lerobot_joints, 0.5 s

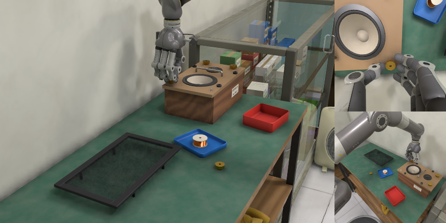R joints 26 60 10 61 -27 71 -107, 731 -242 155, 1 4 -100, 35 94 4, 30, tips 0 -25 175, 30 19 176, 0 28 178, -30 20 176. Torso joints 843. Base. Camera 379 1218 683, 22 -88 -41, -97 -24 -1
{"j1.pos": 25.6, "j2.pos": 59.6, "j3.pos": 9.7, "j4.pos": 60.7, "j5.pos": -26.8, "j6.pos": 71.0, "j7.pos": -106.5, "grip.pos": 20, "thumb_x.pos": 0.0, "thumb_y.pos": -25.5, "thumb_z.pos": 175.3, "index_x.pos": 30.3, "index_y.pos": 18.6, "index_z.pos": 176.4, "middle_x.pos": 0.0, "middle_y.pos": 28.2, "middle_z.pos": 178.3, "ring_x.pos": -30.3, "ring_y.pos": 20.0, "ring_z.pos": 176.2, "t1.pos": 843.1, "forward.pos": 0.0, "left.pos": 0.0, "turn_left.pos": 0.0}

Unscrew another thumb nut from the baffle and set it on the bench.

{"j1.pos": 18.8, "j2.pos": 57.3, "j3.pos": -2.5, "j4.pos": 64.4, "j5.pos": -14.2, "j6.pos": 66.1, "j7.pos": -50.4, "grip.pos": 21, "thumb_x.pos": 0.0, "thumb_y.pos": -28.5, "thumb_z.pos": 175.8, "index_x.pos": 30.3, "index_y.pos": 26.9, "index_z.pos": 177.9, "middle_x.pos": 0.0, "middle_y.pos": 27.8, "middle_z.pos": 177.5, "ring_x.pos": -30.3, "ring_y.pos": 27.0, "ring_z.pos": 178.1, "t1.pos": 843.0, "forward.pos": 0.0, "left.pos": 0.0, "turn_left.pos": 0.0}
